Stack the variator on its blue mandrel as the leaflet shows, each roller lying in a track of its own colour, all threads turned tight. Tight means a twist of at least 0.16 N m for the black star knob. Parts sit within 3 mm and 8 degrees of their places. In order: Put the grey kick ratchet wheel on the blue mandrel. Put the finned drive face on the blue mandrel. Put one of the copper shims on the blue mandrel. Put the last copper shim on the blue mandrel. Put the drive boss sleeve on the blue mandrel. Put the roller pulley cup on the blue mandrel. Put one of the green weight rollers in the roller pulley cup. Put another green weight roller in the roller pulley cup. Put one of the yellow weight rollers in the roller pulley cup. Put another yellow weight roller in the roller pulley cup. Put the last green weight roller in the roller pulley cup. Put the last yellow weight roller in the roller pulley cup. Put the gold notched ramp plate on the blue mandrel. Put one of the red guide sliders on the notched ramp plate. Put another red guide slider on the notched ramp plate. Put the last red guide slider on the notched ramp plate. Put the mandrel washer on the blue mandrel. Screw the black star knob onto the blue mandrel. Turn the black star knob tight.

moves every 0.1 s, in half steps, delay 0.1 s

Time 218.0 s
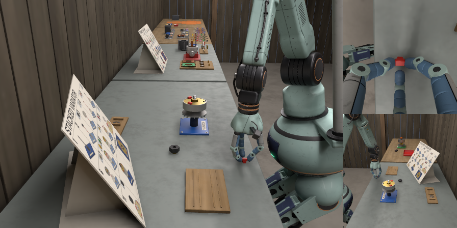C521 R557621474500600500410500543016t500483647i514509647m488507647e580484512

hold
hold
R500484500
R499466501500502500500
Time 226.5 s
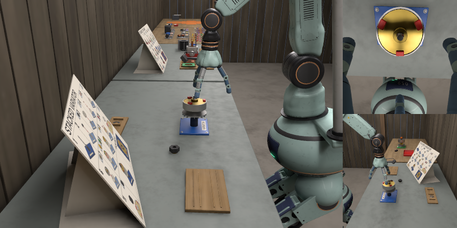C521 R534587540498600499553502585142t500417647i570540647m430540647e605474536

R454494508500492500500t500512500i490495500m509495500
R425492514500484500500t500510500i491495500m509495500
R406492518500474500500t500507499i491495499m508495499
R397496518500466500500t500505499i491494499m508495499
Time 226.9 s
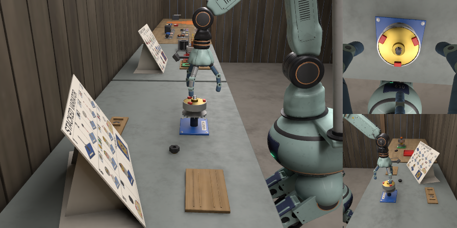C521 R524586542498600499547502588121t500431647i559534647m441535647e597475537

R394498515503462500500t500505500i490494500m509495500
R397504509503458500500t500507500i489494500m510494500
R400510504501456501500t500508500i489494500m510494500
R400518501501456501500t500508500i490494499m510494500
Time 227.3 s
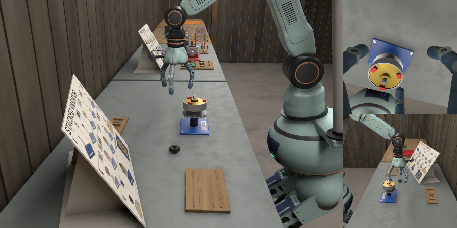C521 R501586545500600499520501598098t500439646i547527647m452528647e578482538

R400522501501456501500t500508500i496497500m504498500
R401528497500456500500t500508500i497498499m504497499
R402534495499456501500t500508500m503498498
R404540494500462503500t500505500m503498499
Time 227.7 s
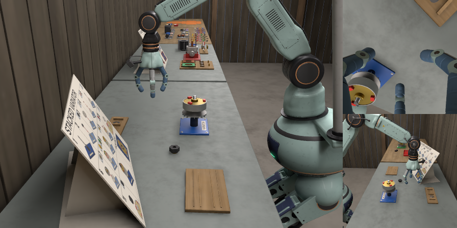C521 R479590545501600500486500599078t500449646i539522646m460523647e559494539

R406546494501466501500t500505500
R425556495501472501500t500502500i496498500m504498500
R448562497499480501500t500505500i492495499m508495499
R472552498499490501500t500501499i501500500m499501500
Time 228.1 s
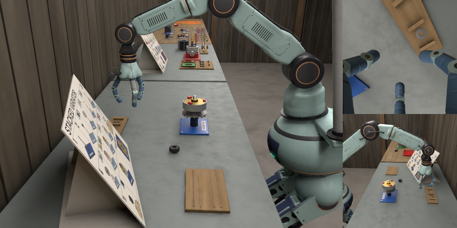C521 R460601544501600500460500592070t500456646i537521645m463521645e542512539

R490538499500496503500i503502500m497502500
R500520500
hold
R500500500500500500500
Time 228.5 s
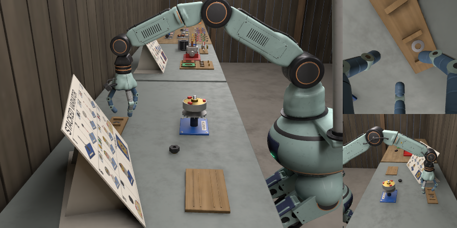C521 R456609544500600500456500590069t500457646i536521645m464521645e538518539

hold
hold
R500516503
R502534504
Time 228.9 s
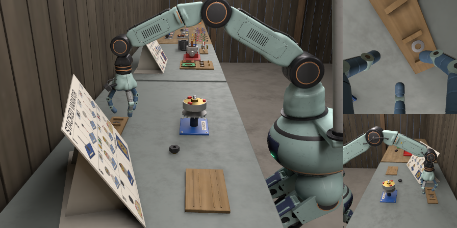C521 R456609544500600500455500590069t500457645i537521645m463521645e538518539

R500542503
R499538501
R499530501
R501524501
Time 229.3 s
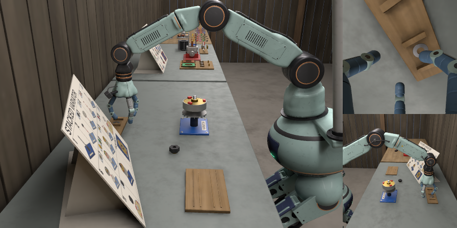C521 R456617545500600500456500590069t500457645i537521645m463521645e536521540

R508512500
R514502500
R517500500
R517500500
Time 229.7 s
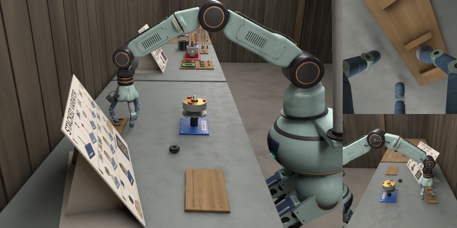C521 R458620545500600500456500590070t500457645i537522645m463521645e536521540

R516500498
R516500498
R517500500
R516498498i499499501
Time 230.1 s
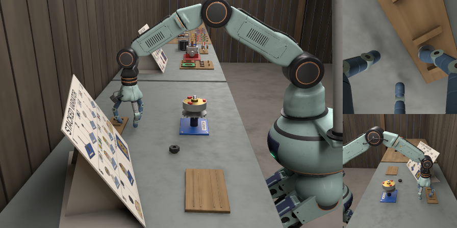C521 R461620545500600500456500590070t500457645i538522645m463521645e538518539

R510486498
R503476500
R501484501
R500494500
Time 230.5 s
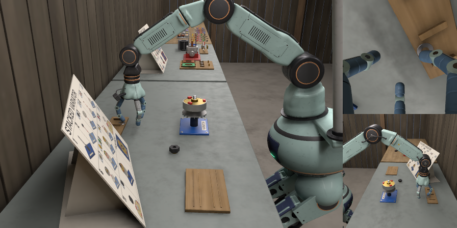C521 R464618544500600500456500590069t500457645i537521646m463521645e540514539

Ri500500499
hold
R496500502500498500500t500504496i496498493m505497493
R479496502500494500500t500509492i490495487m510494487
R462492502500490500500t500512488i490495489m510494489
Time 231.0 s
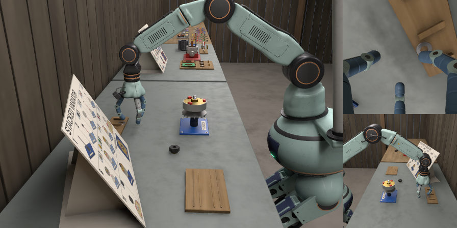C521 R463617545500600500455500589066t500458644i535520644m465520644e540514539

R451492503500486500500t500511492i498499498m502499498
R448494503500484500500t500502500i499499501m501499501
R462506502500486500500t500494503i498498498m502499498
R482516502501492501500t500498498i498499497m502499497
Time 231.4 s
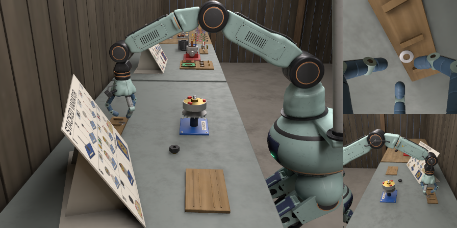C521 R454615545500600500447500585046t500471635i528516636m472516635e535523540

R494512500t500503496i499499498
R500504500500498500500t500505497i498499500m502499500
R500500500t500504499i498499500
hold
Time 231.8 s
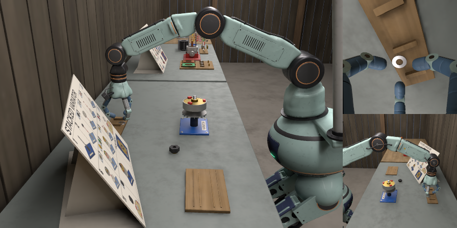C521 R451617545500600500443500582043t500470633i525515633m475515633e533527540

hold
hold
R500516500
R500532500499502501500
R500532500
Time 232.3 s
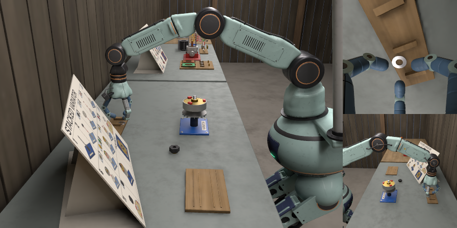C521 R451619545500600500443500582039t500472633i524514633m476514633e533528540

R500522500
R500512500
hold
hold
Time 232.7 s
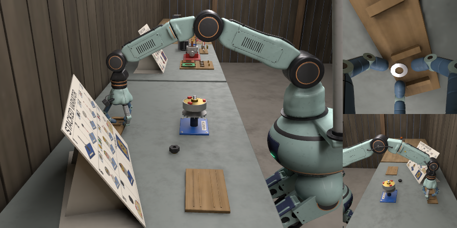C521 R451624545500600500444500583039t500472633i524514633m476514633e532530540

Rt500505500i495497500m505497500
hold
Rt500504500i495497500m505497500
Rt500503500i495497500m505497500
Rt500503500i495497500m505497500
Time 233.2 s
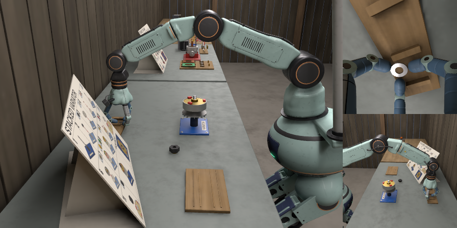C521 R451624545500600500444500583029t500477633i519511633m481511633e532530540

Rt500503500i495497500m505497500
Rt500504500i495497500m505497500
Rt500500499i499499499m502499499
Rt500502497i496498496m504498496
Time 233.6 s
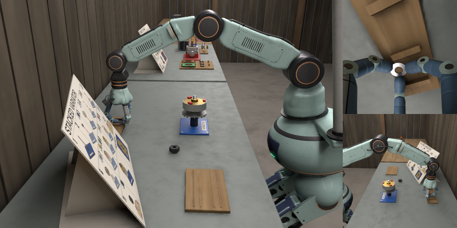C521 R451624545500600500444500583021t500479634i515509634m485509634e532529540

Rt500503497i495497496m505497496
hold
hold
R500484500
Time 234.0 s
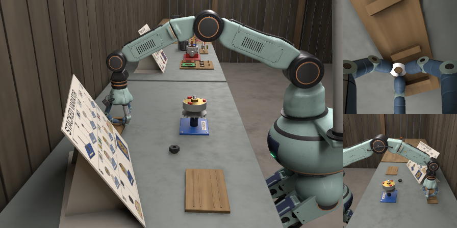C521 R451624545500600500444500583021t500479633i515509633m485508633e532530540

R503464500
R514444500500498500500
R530432498
R561424497500496500500
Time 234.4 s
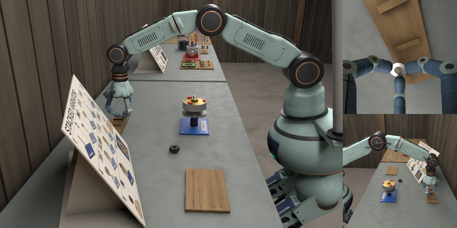C521 R453615545499600500443500582021t500479633i515509633m485508633e534525540

R589424494501494499500
R606428493501492499500
R612434493499490499500
R613438495500490497500
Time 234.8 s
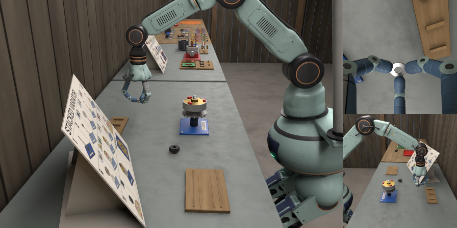C521 R476597544499600500438499579021t500479633i515509633m485508633e555497539

R614440493500492497500
R614444493500492497500
R616444494500490497500
R613450495500492497500
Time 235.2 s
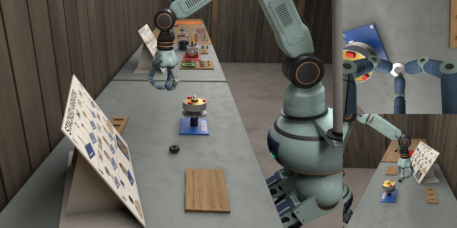C521 R498586542499600500434499575021t500479633i515509633m485508633e572485538

R607460495500494497500
R588482495500496497500
R565506496500496497500
R537526496
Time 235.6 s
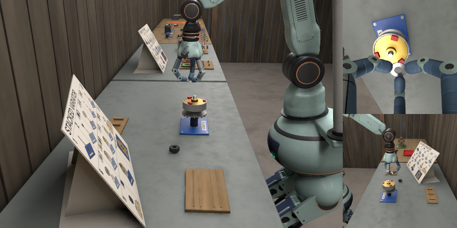C521 R519580541499600500430499572021t500479633i515509633m485508633e594476537

R514534500
R503522500
hold
R500500500
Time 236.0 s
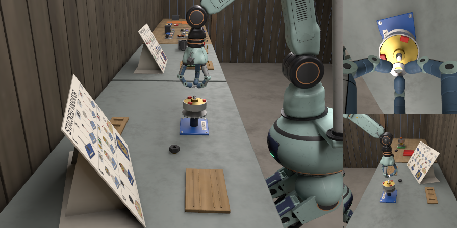C521 R522585540500600500430500571021t500479633i515509633m485508633e596476537

hold
R499504501
R499518501
R500534500499500501500
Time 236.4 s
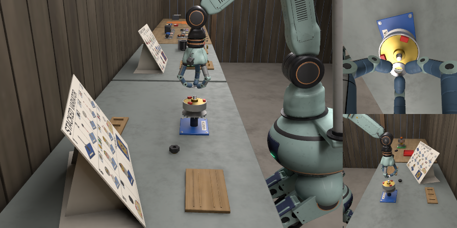C521 R522586541500600500430500571021t500479633i515509633m485508633e595476537

R499538499
R500534500497500500500
R500526500
R500518500
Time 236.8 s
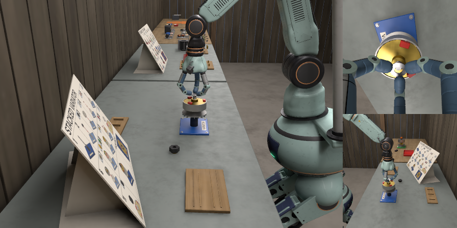C521 R522593541500600499430501571021t500479633i515509633m485508633e591477537

R500514500
R500512500
R500508500
hold
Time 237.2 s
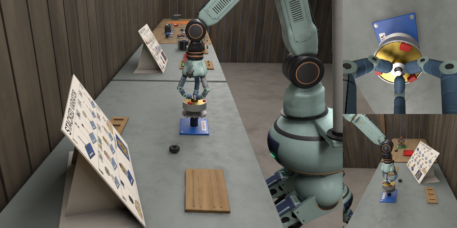C521 R522596541500600499430501571021t500479633i515509633m485508633e589478537

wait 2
Rt500502499i498498498m502498498
Rt500501500i499500500m501500500
Rt500498500i502501500m498501500
Rt500495500i504502500m496502500
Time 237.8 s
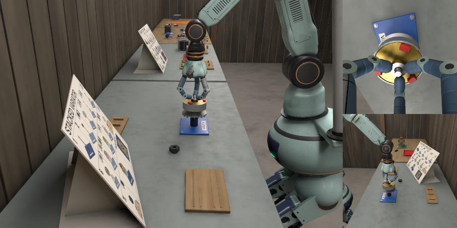C521 R522596541500600499430501571021t500479633i515509633m485508633e588478537

Rt500494500i508504500m492505500
Rt500497500i506504500m494504500
hold
hold
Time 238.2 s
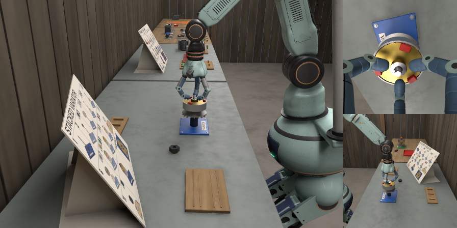C521 R522596541500600499430501571035t500473633i522512633m478512633e588478537

hold
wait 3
R500480500t500496500i504502500m496502500
R500456500
R498442493500494500500
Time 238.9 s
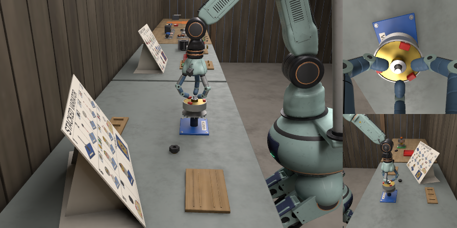C521 R522593541500600499430501571040t500472633i524514633m476514633e590478537

R495442485500486500500
R488466466500478500500
R480492445500470500500
R477514431501460499500
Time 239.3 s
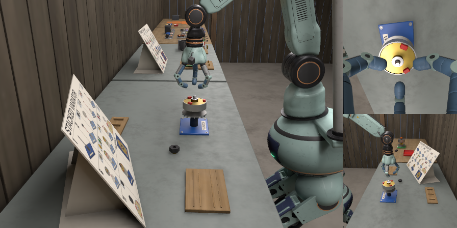C521 R520584535499600499421500562044t500470633i526515633m474515633e595476536

R473526424501450501500
R473532424500446500500
R474530428500442500500
R473530430499440501500
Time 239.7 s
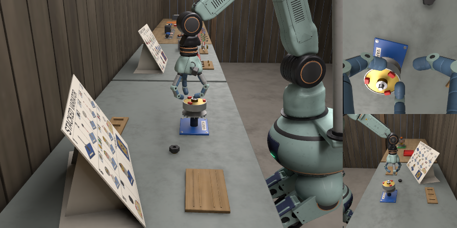C521 R514589519500600500404500528044t500470633i526515633m474515633e587479534

R473530430499440501500
R474532431500442500500
R474536428500444500500
R471540429499446501500
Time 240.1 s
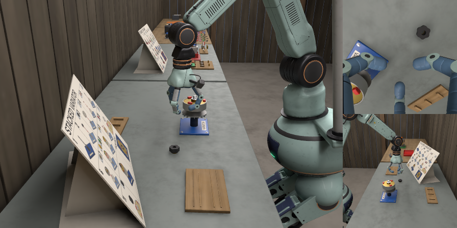C521 R508596504500600501401500483044t500470633i526515633m474515633e576483528

R473546430499450501500
R479554447500460500500
R488558466500472500500
R494550483499484501500
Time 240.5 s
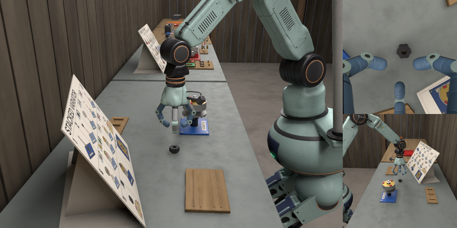C521 R503609490500600501414501449044t500470633i526515633m474515633e564492519

R498536496499492501500
R500520500
hold
hold
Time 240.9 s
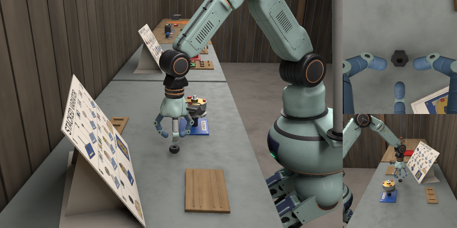C521 R502614489500600501416500446044t500470633i526515633m474515633e561494518

hold
R501516501
R500534503499502499500
R499540501
R500538500
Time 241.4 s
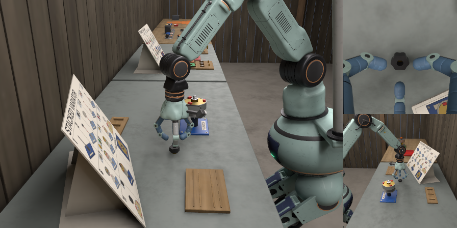C521 R502618489500600500416500446044t500470633i526515633m474515633e560496517

R501532501
R501522501
R500512500
hold
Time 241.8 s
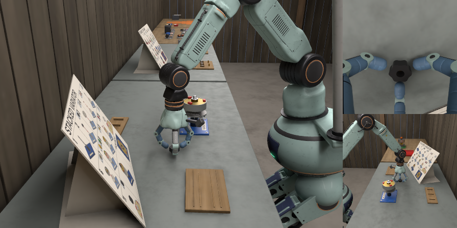C521 R502624489500600500415500447044t500470633i526515633m474515633e556499516

hold
hold
Rt500503500i495497500m505497500
hold
Rt500506500i495497500m505497500
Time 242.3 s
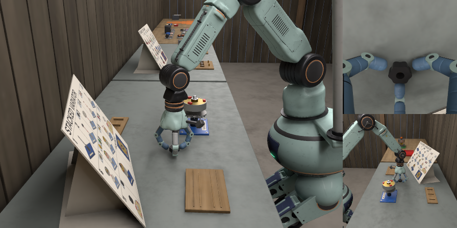C521 R502625489500600500415500447038t500472633i523513633m477513633e556499516

Rt500505500i495497500m505497500
Rt500504500i495497500m505497500
Rt500503500i495497500m505497500
Rt500500499i497499498m503499498
Rt500503497i493496495m507497495
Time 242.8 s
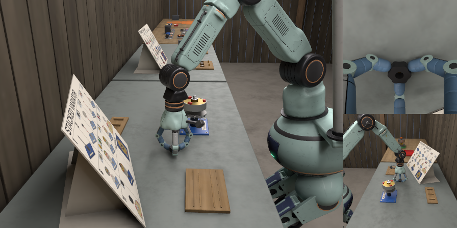C521 R502625489500600500415500447029t500476633i519511633m481510633e556499516

Rt500507495i489494492m511494492
hold
hold
hold
R500482500500498500500
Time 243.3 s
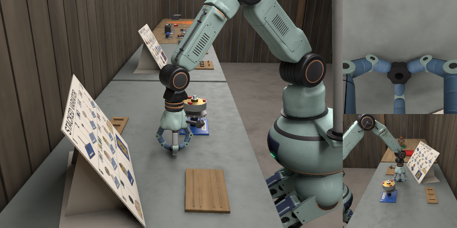C521 R502625489500600500415500447028t500477631i519510632m481510632e556499516

R500462503500494500500
R503442514500484500500
R506430528500474500500
R511426544500462500500
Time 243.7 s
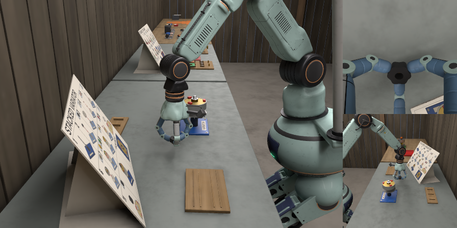C521 R503615491500600500420500439027t500477631i519510632m481510632e560495518

R515428556500452500500
R517434563500446500500
R517442563501442499500
R520446563501440499500
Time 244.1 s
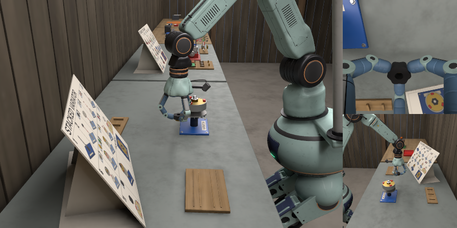C521 R506600504499600499448499415027t500477631i519510632m481510632e571486526

R520448563501440499500
R524450565501440499500
R526450563500440500500
R528450566500440500500
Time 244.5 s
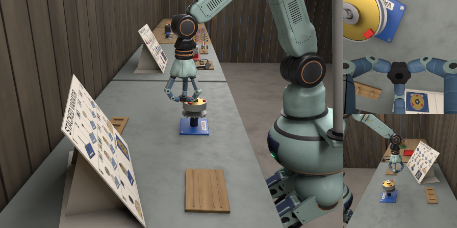C521 R511589518500600499491499400027t500477631i519510632m481510632e582480532

R530452567503444500500
R530458567503450500500
R530466564501458499500
R527488553501470499500
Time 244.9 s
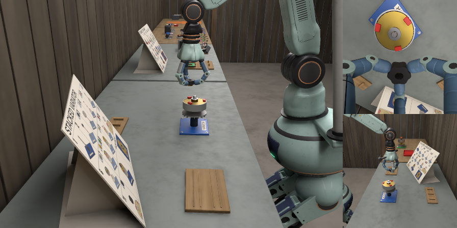C521 R518579532499600500531500405027t500477631i519510632m481510632e594476536

R519512541500478500500
R510526524500486500500
R506530508501492499500
R501520501
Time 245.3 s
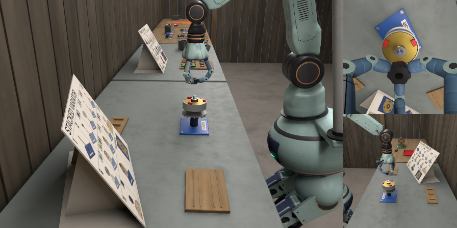C521 R522582540500600499545499410027t500477631i519510632m481510632e598475537

hold
hold
hold
R500520500
R503538500500502503500
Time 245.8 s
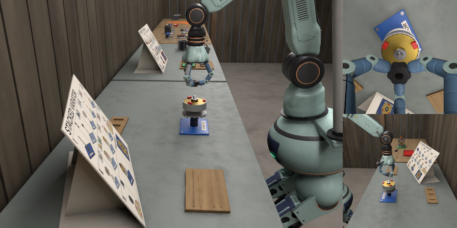C521 R522584540500600500545500411027t500477631i519510632m481510632e595476537

R503540500
R503534500
R500526500
R500518500
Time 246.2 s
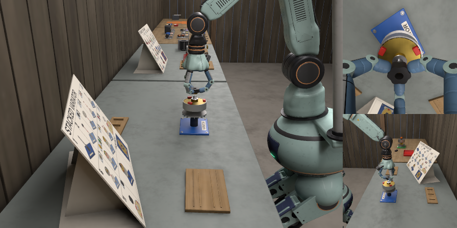C521 R522591540499600500544500410027t500477631i519510632m481510632e593477537

R500510500
hold
hold
R500500500500546500500t500505498i491495495m509495495
